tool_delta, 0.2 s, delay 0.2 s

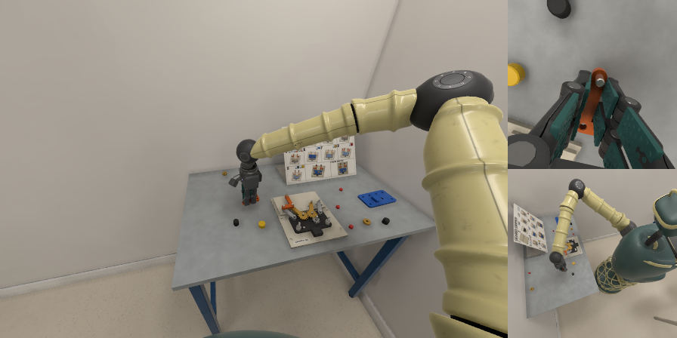R -20 516 525, -1 100 0, -35 -1 94, 15. Base. Camera 576, 0 57 82, 100 0 0

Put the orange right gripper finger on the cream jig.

R417483461500499562485 B500500500
